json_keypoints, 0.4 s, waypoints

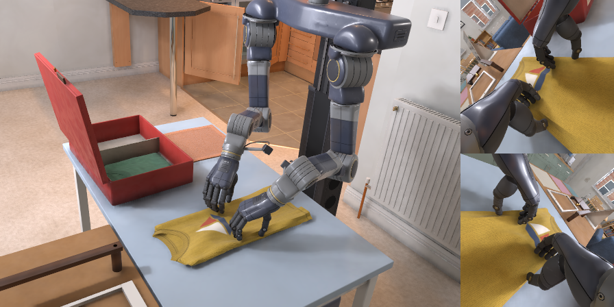R 418 128 25, 0 0 -100, 85 53 0, 44, tips 15 17 124, 21 77 125, 4 76 125, -13 77 122, -28 79 109. L 422 266 19, 0 0 -100, -82 57 0, 44, tips 15 -18 124, 21 -76 125, 4 -77 125, -13 -76 122, -27 -79 109. Base. Camera 1034 1001 776, -51 -72 -48, -83 55 6
{"right": {"points": [417.9, 128.1, 145.1, 391.1, 110.6, 25.1, 445.2, 144.8, 25.1], "thumb": [15.1, 17.3, 124.2], "index": [20.8, 76.5, 125.0], "middle": [4.2, 76.3, 125.3], "ring": [-12.7, 76.7, 121.8], "little": [-27.6, 78.9, 108.8]}, "left": {"points": [422.3, 266.0, 139.2, 395.6, 283.8, 19.3, 448.0, 247.3, 19.2], "thumb": [15.3, -17.7, 124.2], "index": [21.1, -76.4, 124.9], "middle": [4.2, -76.5, 125.2], "ring": [-12.5, -76.5, 121.8], "little": [-27.3, -78.9, 108.9]}, "base": [0.0, 0.0, 0.000]}

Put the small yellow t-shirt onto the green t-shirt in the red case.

{"right": {"points": [418.2, 128.0, 141.5, 391.3, 110.3, 21.5, 445.6, 144.7, 21.5], "thumb": [15.3, 17.1, 124.2], "middle": [4.2, 76.3, 125.2], "ring": [-12.7, 76.8, 121.8], "little": [-27.5, 79.0, 108.8]}, "left": {"points": [422.2, 265.6, 132.6, 395.4, 283.4, 12.7, 448.0, 246.8, 12.6], "thumb": [15.4, -17.4, 124.2], "middle": [4.3, -76.7, 125.2], "ring": [-12.5, -76.6, 121.8], "little": [-27.2, -79.1, 108.9]}}
